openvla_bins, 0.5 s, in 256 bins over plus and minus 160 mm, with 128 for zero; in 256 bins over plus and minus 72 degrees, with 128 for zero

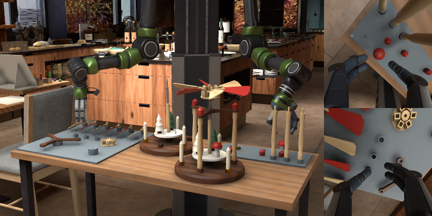R -359 43 1937, 1 99 14, 4 14 -99, 29, tips 0 -24 146, 12 22 147, -12 22 146. L 477 90 1715, 6 97 22, -97 11 -22, 47, tips 0 32 146, 12 -32 146, -12 -31 146. Base. Camera 539, -1 -98 -21

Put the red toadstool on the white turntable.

128 128 128 128 128 128 59 128 128 128 128 128 128 128 128 128 129 135 128 129 126 128 95 128 128 128 128 128 128 128 128 128 128 128 128
